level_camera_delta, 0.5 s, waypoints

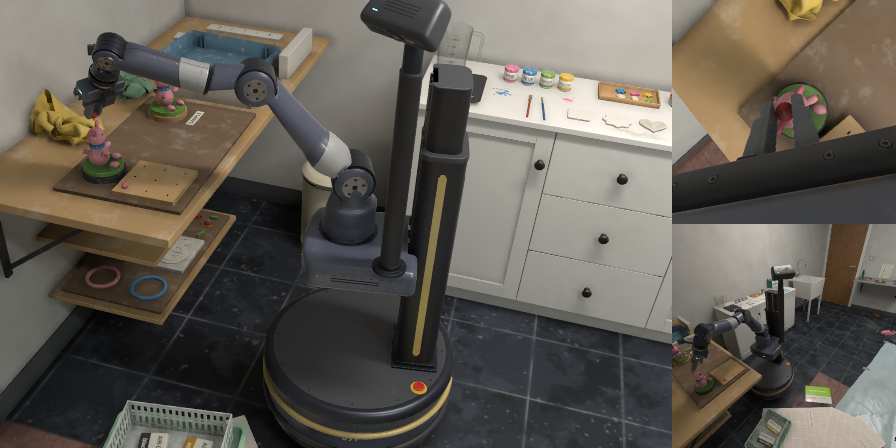R -564 903 1735, -37 87 33, 66 0 75, 18. Base. Camera 1095, 3 57 82, 100 -5 0

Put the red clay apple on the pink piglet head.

R498511500500501500497 B500500500
